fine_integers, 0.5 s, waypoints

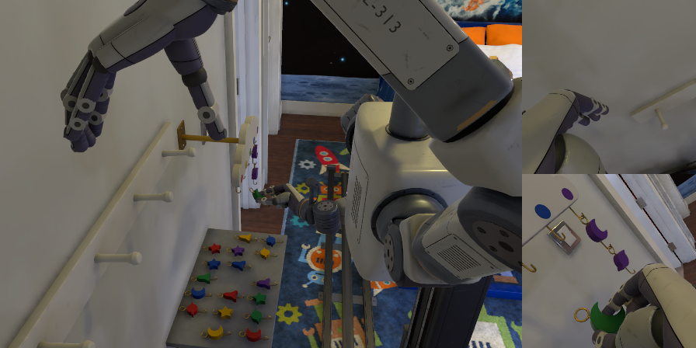R 318 -383 316, 97 -13 -21, -14 -99 0, 7, tips 15 32 125, 15 62 125, 7 45 63, -10 43 56, -22 42 51. L 414 368 921, 0 0 -100, -100 0 0, 96, tips 15 12 123, 21 -106 124, 4 -106 125, -13 -107 122, -28 -104 102. Base. Camera 310 763 1120, 1 -85 -53, -100 -1 0
31782,-38275,31613,23722,-1613,19205,684,1508,3170,12459,1544,6196,12524,691,4513,6265,-1003,4331,5560,-2198,4196,5056,41352,36812,92123,22223,-22200,19,9600,1503,1197,12309,2112,-10564,12424,401,-10617,12530,-1256,-10691,12153,-2815,-10435,10223,0,0,0

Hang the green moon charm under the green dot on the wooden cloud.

29542,-39365,39171,21143,-1436,21900,0,1616,4271,12068,1698,5120,12230,690,4515,6255,-1034,4272,5573,-2159,4197,5048,41348,36849,92116,22225,-22198,14,9600,1502,1197,12309,2112,-10564,12424,401,-10617,12531,-1257,-10692,12154,-2815,-10435,10223,-4,-5,1
